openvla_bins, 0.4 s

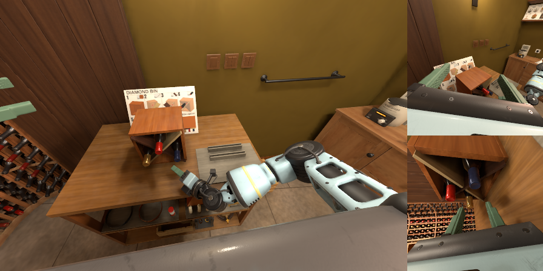R -113 157 588, -73 -31 61, 32 62 71, 48. L -401 -86 286, 56 -48 68, 80 52 -29, 110. Base. Camera 616, 0 -73 -68

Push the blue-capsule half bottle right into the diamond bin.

133 143 99 128 128 128 140 128 128 128 128 128 128 255 128 128 128
